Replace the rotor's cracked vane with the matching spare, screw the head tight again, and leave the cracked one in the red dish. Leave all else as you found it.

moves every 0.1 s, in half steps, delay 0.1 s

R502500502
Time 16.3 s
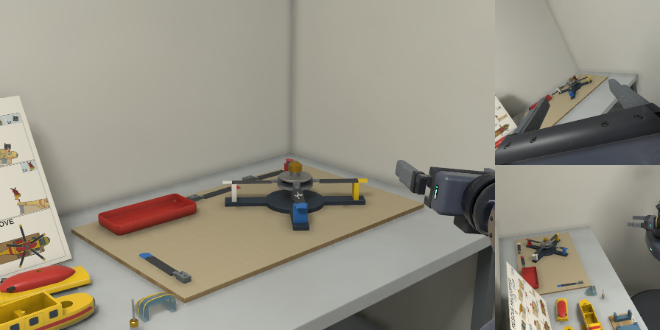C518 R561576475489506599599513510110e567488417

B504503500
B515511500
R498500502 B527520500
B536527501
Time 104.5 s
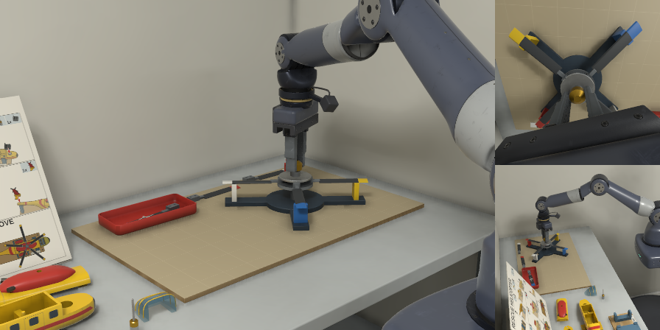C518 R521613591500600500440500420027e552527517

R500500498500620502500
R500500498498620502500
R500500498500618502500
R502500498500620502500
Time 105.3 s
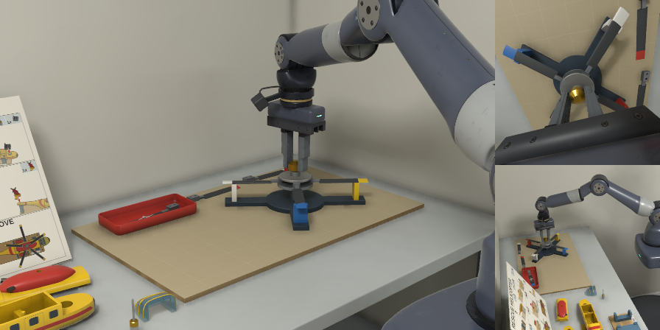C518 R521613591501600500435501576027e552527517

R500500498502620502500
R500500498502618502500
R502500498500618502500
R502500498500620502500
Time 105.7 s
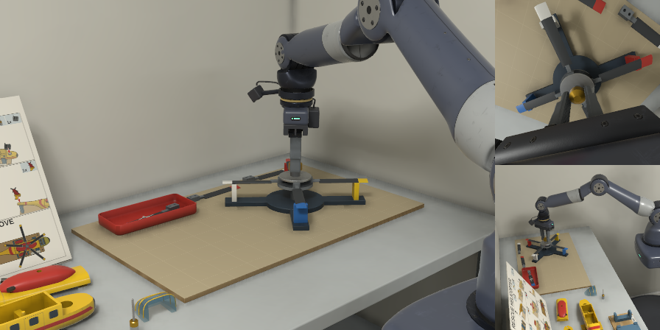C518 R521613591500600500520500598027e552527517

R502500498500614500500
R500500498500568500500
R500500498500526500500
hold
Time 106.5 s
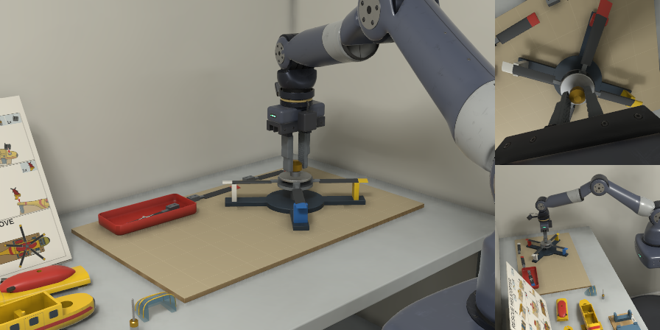C518 R521613591500600500582500557031e552527517

hold
R500498500500492500500
R502498498500454500500
R502498498500412500500
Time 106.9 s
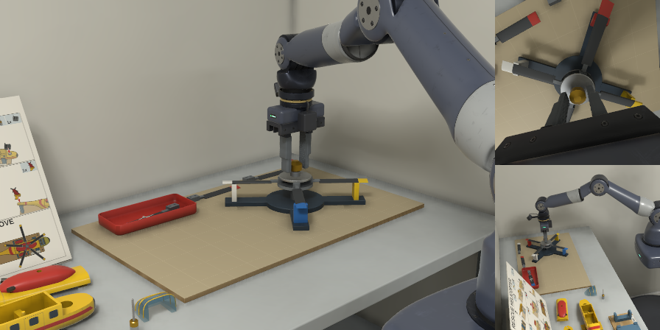C518 R521613591500600500581500559035e552528517

R502496500502394500500
R500498500502390500500
R500498498500390500500
R500500498500388500500
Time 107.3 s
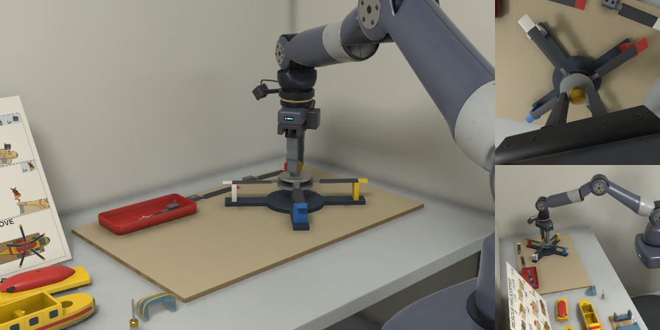C518 R521613591500600501521499598035e552527517

R502498498500388500500
R502498498500388498500
R502498498500388498500
R500500498500390500500
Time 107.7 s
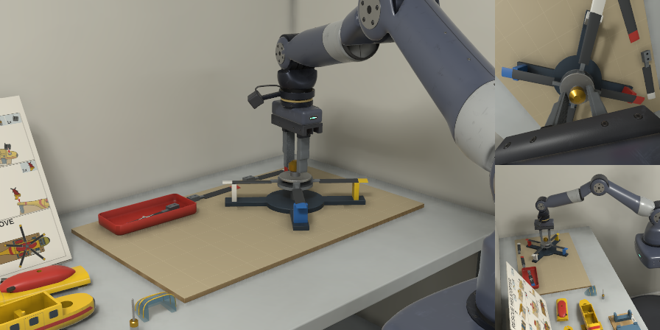C518 R521613591500600500441500580035e552527517

R502498498500390500500
R502498498500390500500
R500498498500392500500
R500498498500390500500
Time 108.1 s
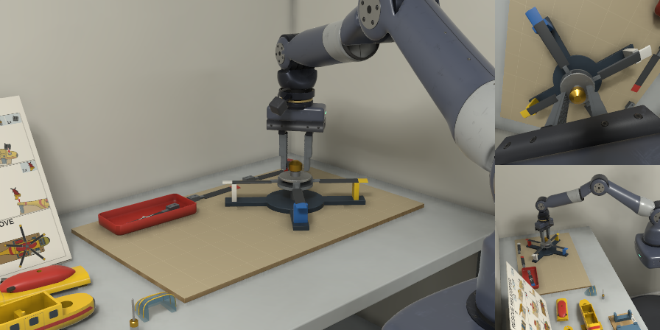C518 R521613591500600500401500510035e552527517

R500498498500390500500
R502498500502388498500
R502500500502388498500
R500498498500388500500
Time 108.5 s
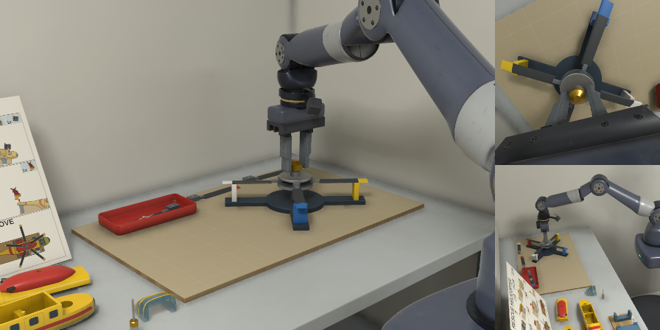C518 R521613591500600500425500433035e552527517

R500498498500388500500
R502498498500388500500
R502498498500388498500
R502500498500390498500
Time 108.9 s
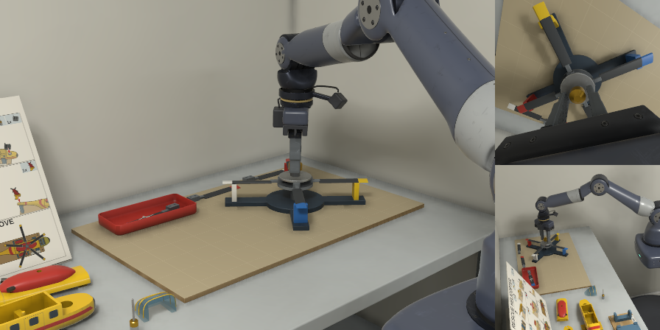C518 R521613591500600500500500400035e552527517

R500498498502392500500
R500498500502390500500
R502498500500388500500
R502500498500388500500
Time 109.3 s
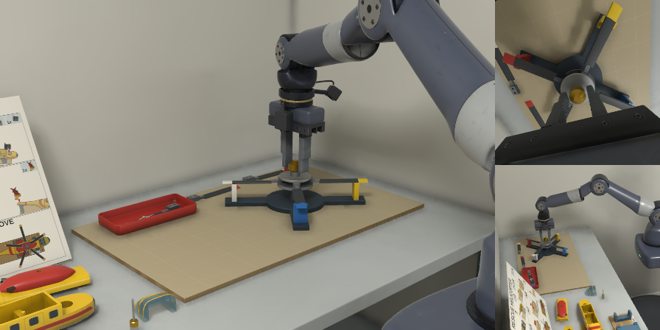C518 R521613591500600501574500432035e552527517

R502498498500388500500
R500496498500398498500
R500498498500434500500
hold
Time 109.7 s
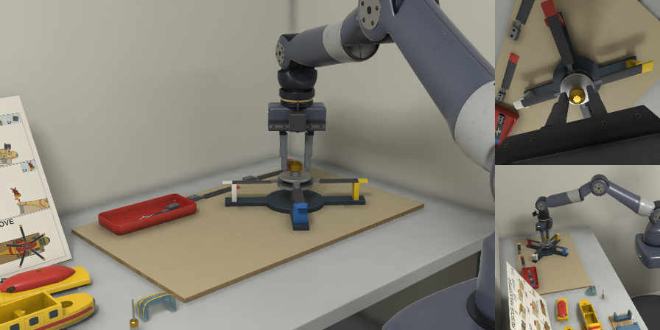C518 R521613591500600500600500508035e552527517

hold
R500500500502500500465
hold
R502498498
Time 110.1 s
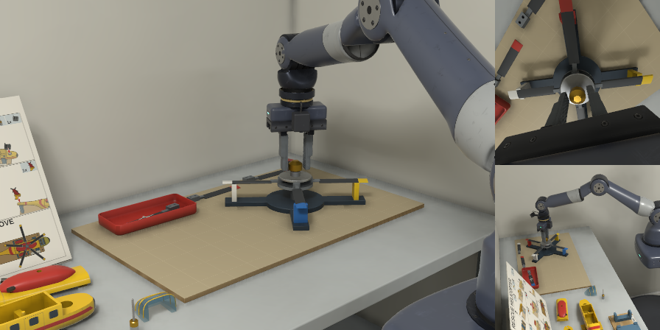C518 R521613591500600500598500518034e552527517

hold
hold
hold
R502498498500550500500
R502498498498600500500
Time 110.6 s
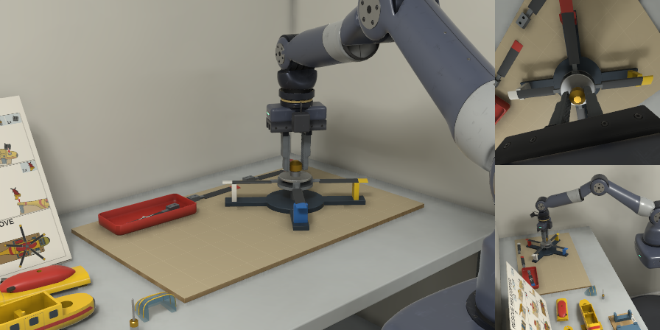C518 R521613591500600501598500518026e552527517

R500498498498618502500
R500498498500622502500
R500498498500620500500
R500498498500620502500
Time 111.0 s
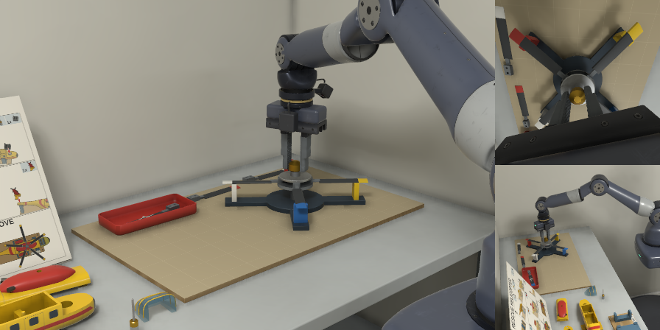C518 R522613591500600500581500441026e552527517

R500498498500620502500
R500498498500620502500
R500498498500620502500
R500498498500620502500
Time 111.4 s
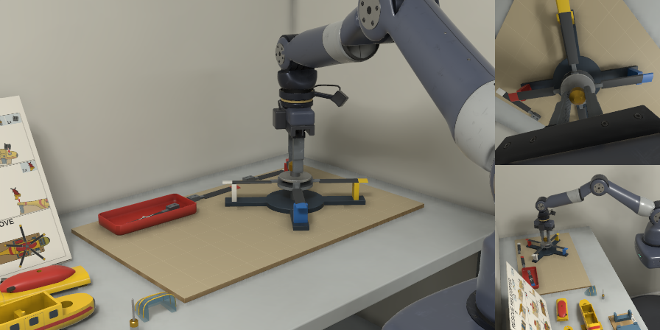C518 R522614591500600500503500400026e552527517

R500498500500620502500
R500498500500620502500
R500498500500622502500
R500498500500620502500
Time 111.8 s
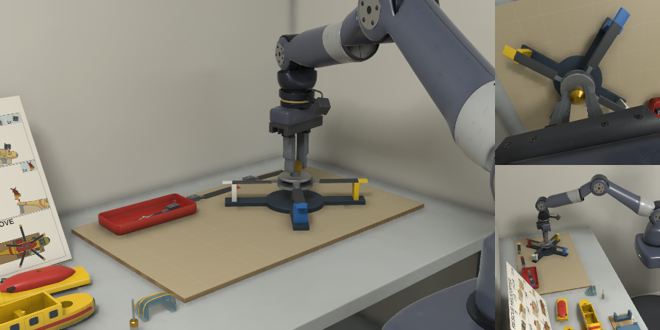C518 R522614591500600500424500435026e552527517

R500498500500620502500
R500498500500618502500
R500498500500620502500
R502498500502622502500
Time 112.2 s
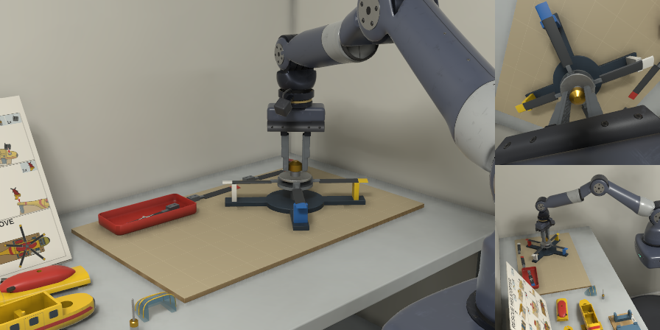C518 R521614591501600500402501519026e552528517

R502498500502622502500
R502498500502618502500
R502498500502618502500
R502498500502618502500
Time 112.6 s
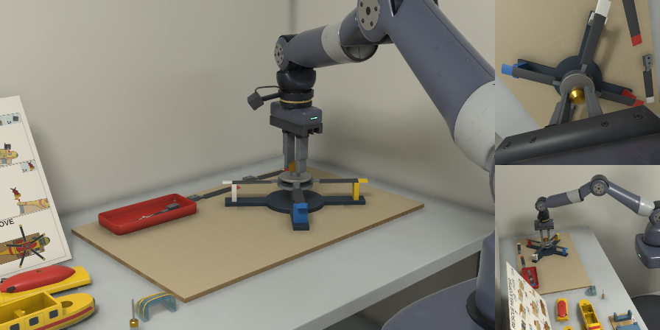C518 R521614591501600500455500589026e552528517

R502498500500620502500
R502498498500620500500
R502498498500620500500
R502498498500612500500
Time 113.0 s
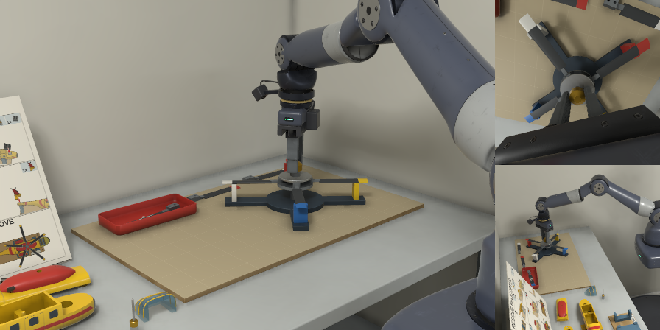C518 R521614591500600500541500591026e552528517

R502498498500572500500
R502498498500526500500
hold
hold
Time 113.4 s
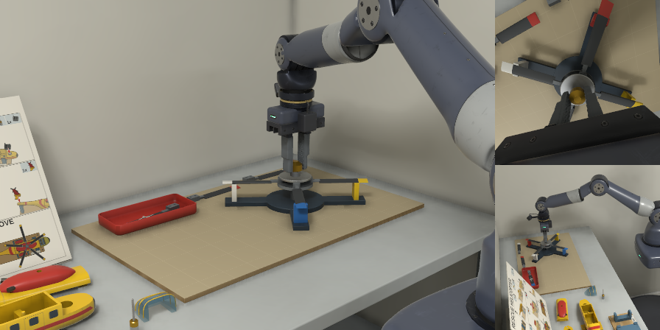C518 R521614591500600500582500557026e552528517

R502498498500500500510
R502498498500500500508
hold
hold
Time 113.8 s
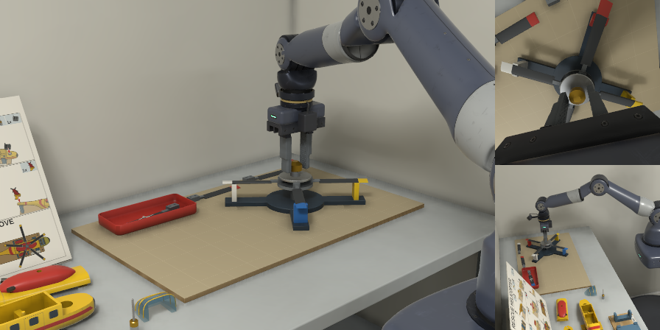C518 R522614591500600500582500557034e552527517

R500498498500492500500
R500498498500454500500
R500498498500412500500
R500498498500392500500
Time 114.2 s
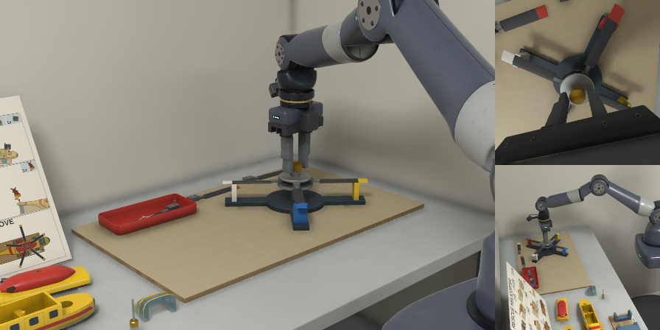C518 R521614591500600500566500575034e552528517

R502498498500390500500
R502498498500390500500
R502498500500390500500
R500498500502390500500
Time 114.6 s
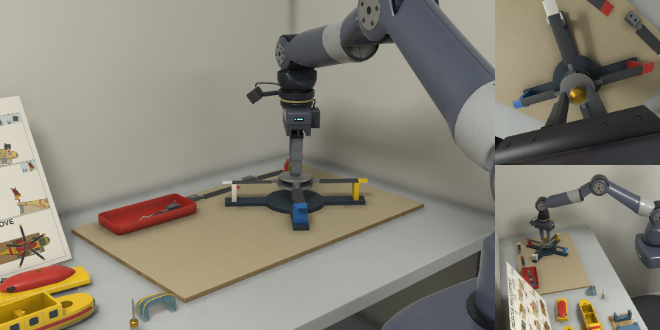C518 R521613591500600500489500599034e552527517

R500500498502390500500
R500498498500390500500
R502498498500388498500
R502498498500388498500
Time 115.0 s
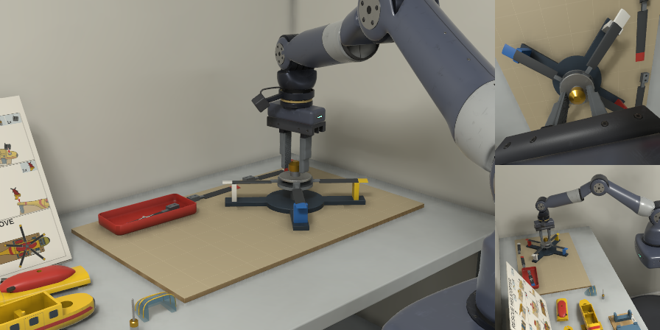C518 R521614591500600500419500559034e552527517

R500498498500390500500
R502500498500392500500
R502498498500390500500
R502498498500388498500
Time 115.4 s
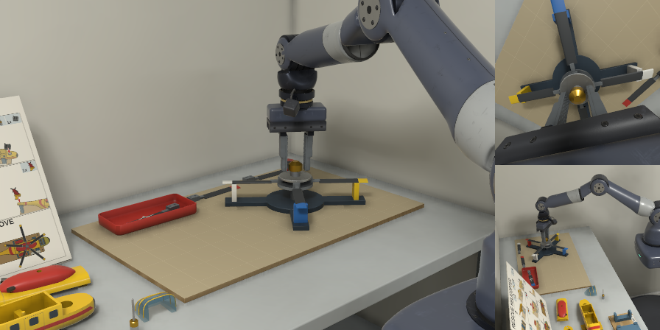C518 R521614591500600500402500479034e552527517

R500498498500390498500
R500498498500390500500
R500498500500388500500
R502498500500392500500
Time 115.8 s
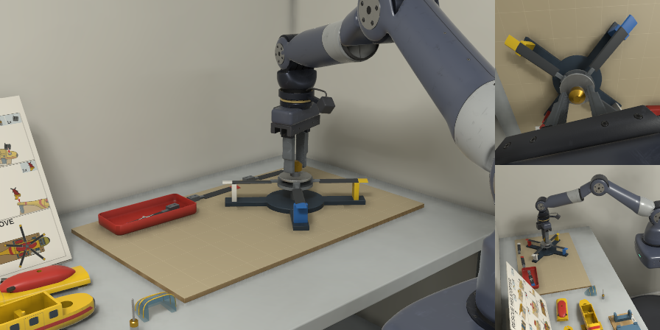C518 R521613591500600500450500413034e552527517

R502498498500390500500
R502498498502388500500
R500498498502390500500
R500498498500390498500
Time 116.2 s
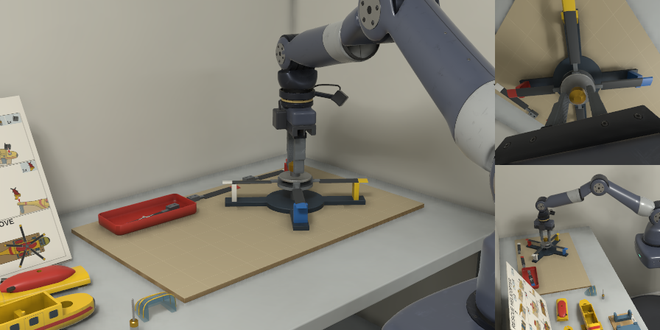C518 R521613591500600500530500405034e552527517

R500498498500386498500
R502498500500386500500
R502498500500390500500
R502498498502390500500
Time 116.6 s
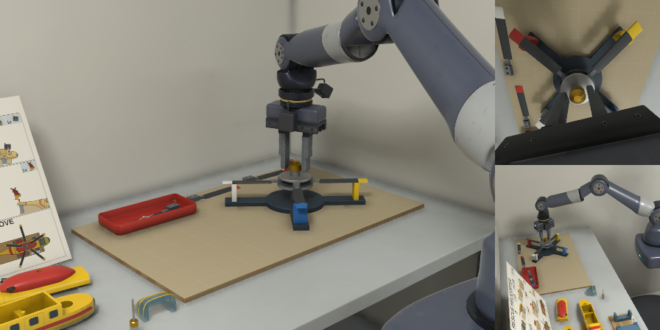C518 R521613591500600500591500459034e552528517

R500498498502398500500
R500498498500436500500
hold
hold
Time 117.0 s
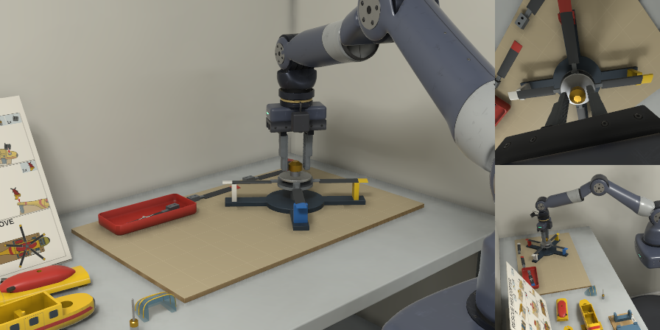C518 R521613591500600500599500517034e552527517

R502498498500500500465
hold
hold
hold
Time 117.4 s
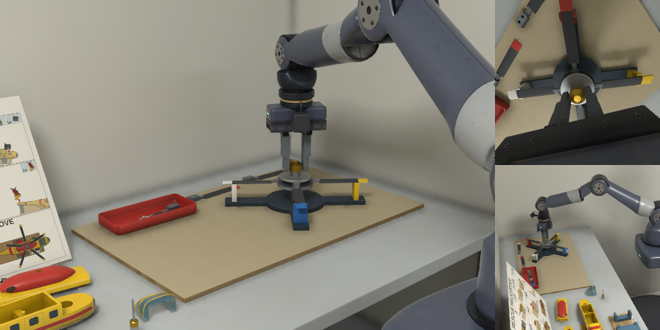C518 R521613591500600500598500517027e552527517

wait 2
R500498500500550500500
R500498500500600502500
R502498500500618502500
R502498500500618502500
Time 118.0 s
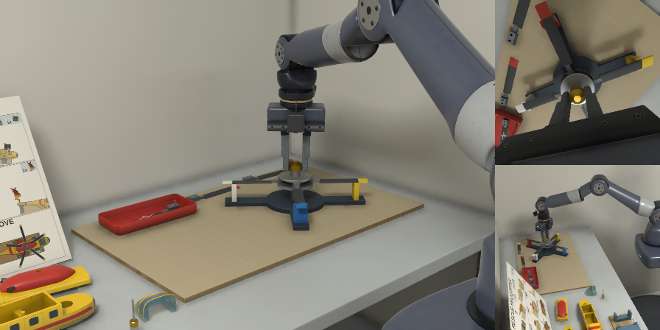C518 R521613591500600500598500481026e552527517

R502498500500618502500
R502498500500622502500
R502498500500620500500
R502498498500620500500
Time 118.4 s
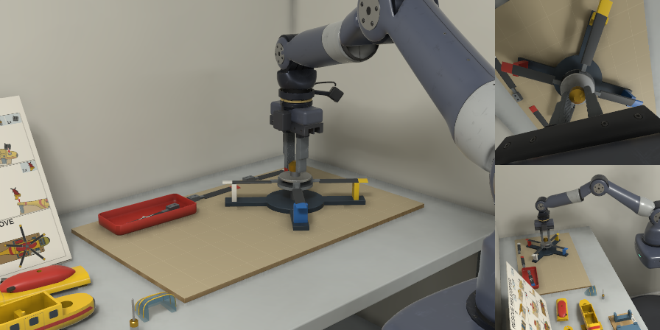C518 R521613591500600500547500412026e552528517

R502498498500618500500
R502498498500618500500
R502498498500620500500
R502498498500620502500
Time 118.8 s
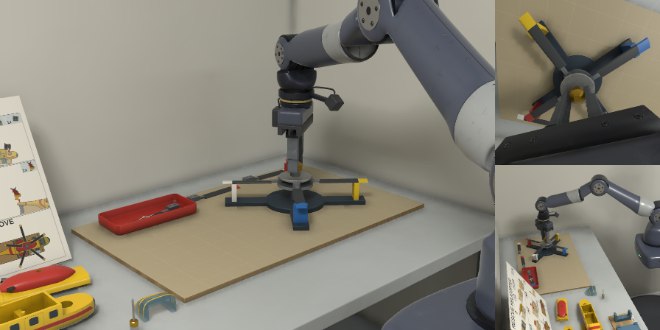C518 R521614591500600500459500409026e552528517

R502498498500618502500
R502498498500618500500
R502498498500618500500
R502498498500620502500
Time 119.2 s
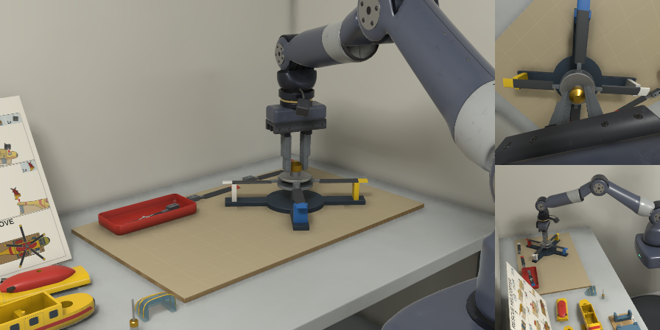C518 R521614591500600500403500474026e552527517

R500498498500622502500
R500498498500620502500
R500498498500620502500
R500498498500620502500
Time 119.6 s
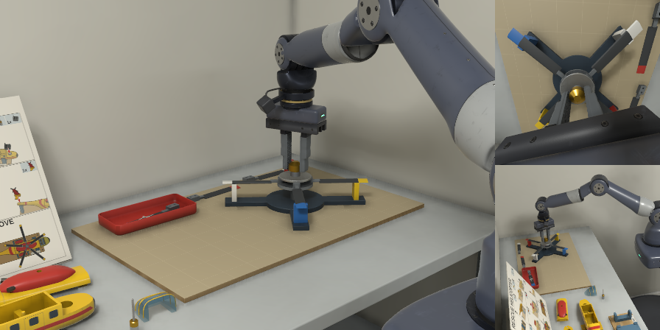C518 R521614591501600500420500560026e552528517

R500498498500620502500
R500498498502620502500
R500498498502620502500
R500498498500620502500
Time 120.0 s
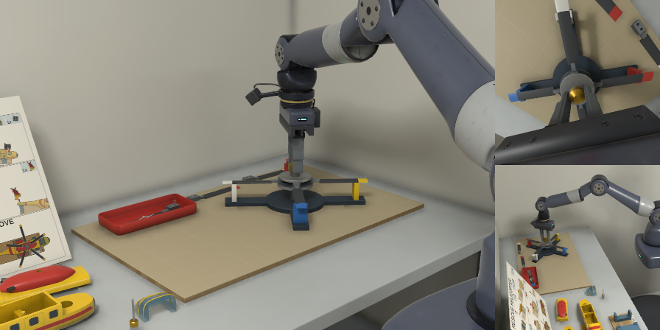C518 R521614591500600500498500600026e552528517

R500498500500620500500
R500498500500610500500
R500498500500570500500
R500498500500526500500
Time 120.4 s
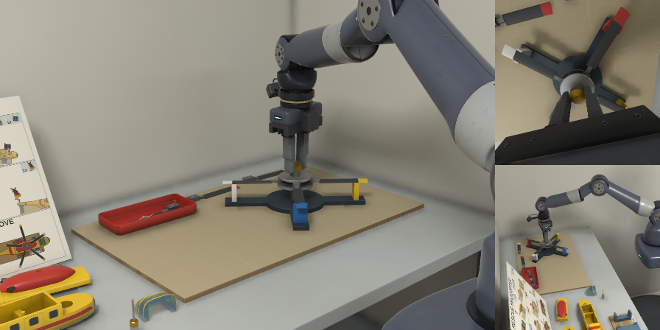C518 R521614591500600500575500566026e552528517

hold
hold
R500498500502500500510
R500498500502500500508
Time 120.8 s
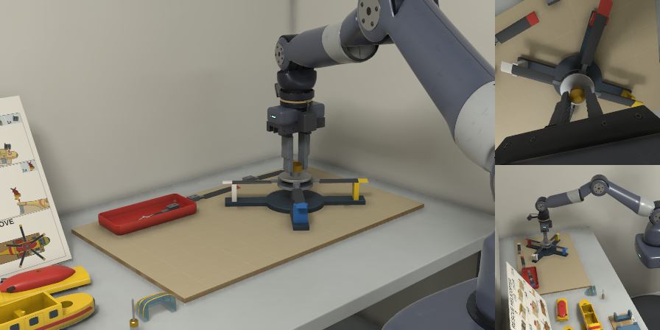C518 R521614591500600500582500557026e552528517

R502498498500498500500
hold
R502498498500492500500
R500498498500456500500
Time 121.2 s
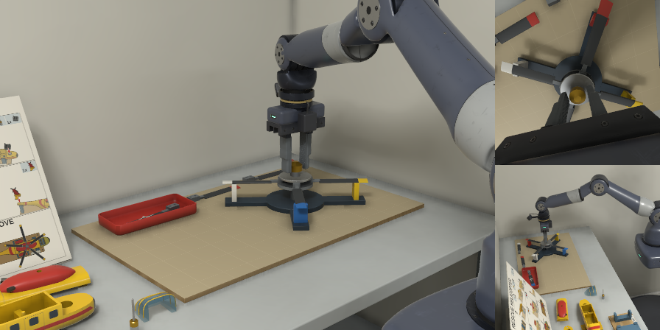C518 R521614591500600500582500557034e552527517

R500498498500418500500
R502500498500400500500
R502500498500394500500
R502498498500396500500
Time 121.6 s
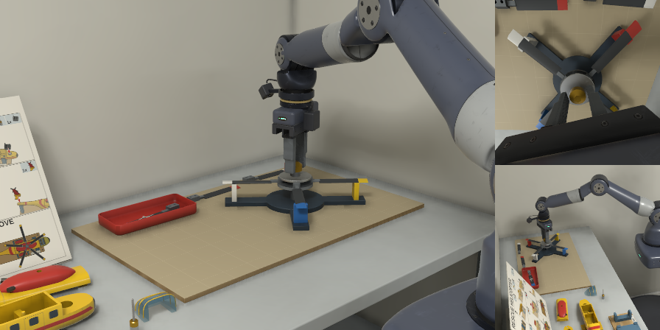C518 R521614591500600500543500590034e552527517

R500498498500396500500
R500498500500396500500
R500498500500394500500
R502498498500396500500
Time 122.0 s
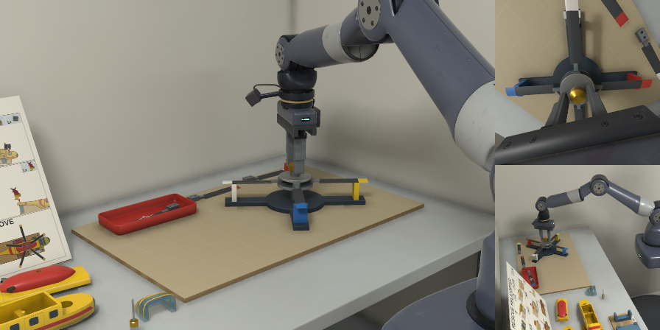C518 R521614591500600500467500594034e552528517

R502498498502396500500
R502498498502396500500
R500498498500394498500
R500498498500394498500
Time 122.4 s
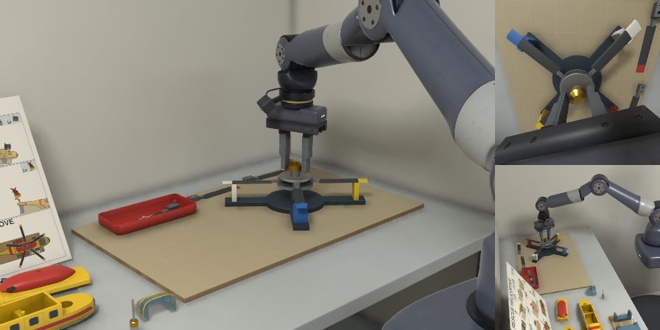C518 R521614591500600501410500543034e552527517

R500500498500396500500
R502498498500396500500
R502498498500398500500
R502498500500396500500
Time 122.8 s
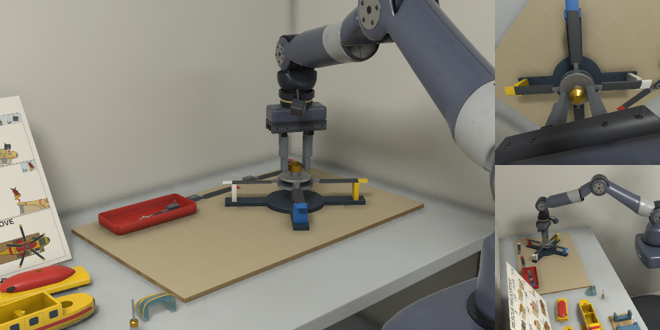C518 R521614591500600500406500466034e552527517

R502498500500396498500
R500500498500394498500
R500498498500396500500
R502498498500398500500
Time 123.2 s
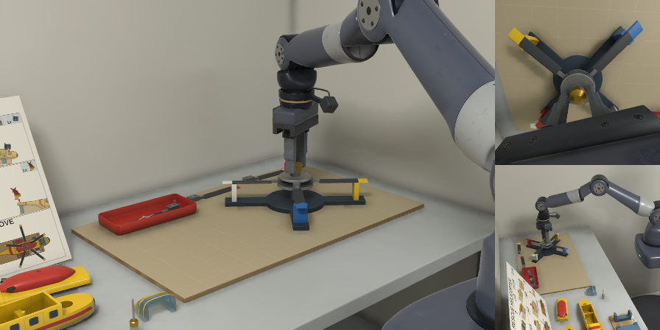C518 R521614591500600500458500409034e552528517

R502498500502402500500
R500498500502440500500
R500498498500478500500
R500498498500496500500
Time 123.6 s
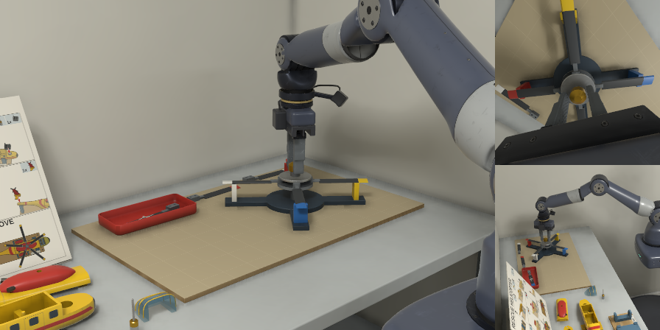C518 R521614591500600500521500402034e552527517

R502498498500500500465
R502498498
hold
hold
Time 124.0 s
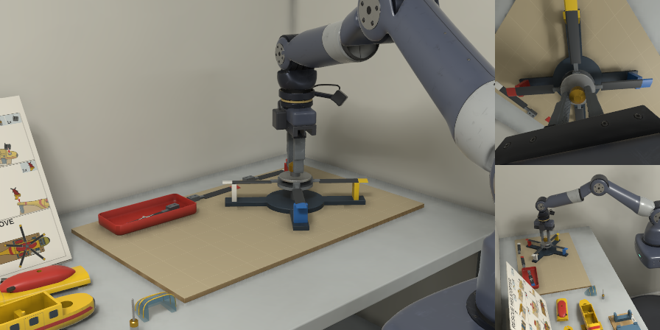C518 R521614591500600500523500403027e552527517

hold
hold
R500500498500544500500
R500500498500590500500
R500500498500606502500
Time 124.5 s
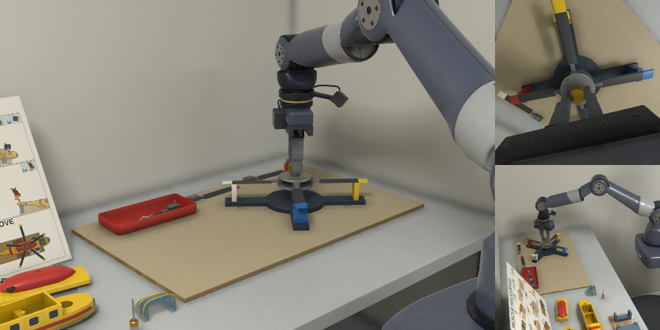C518 R521614591500600500500500400026e552527517

R500500498500604502500
R500500498500606502500
R500500498500608502500
R500500498500606502500
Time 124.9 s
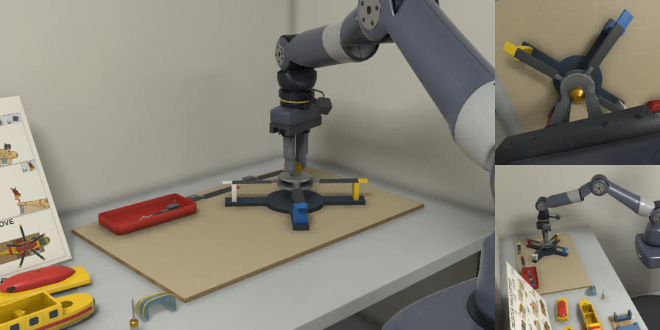C518 R521614591500600500428500430026e552527517

R500500500500608502500
R500500500500608502500
R500500500500608502500
R500500498500608502500
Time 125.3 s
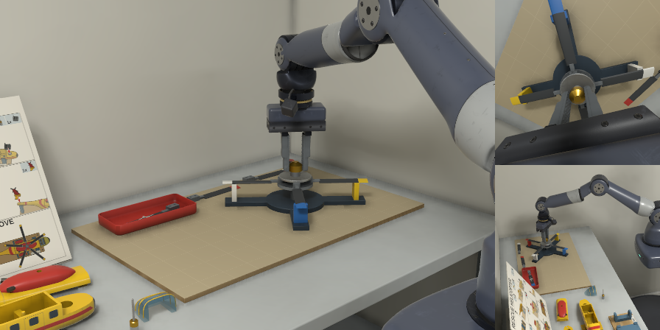C518 R521614591501600500400501503026e552528517

R502500498500604502500
R502500498500586502500
R502500500502566502500
R500500500502558502500
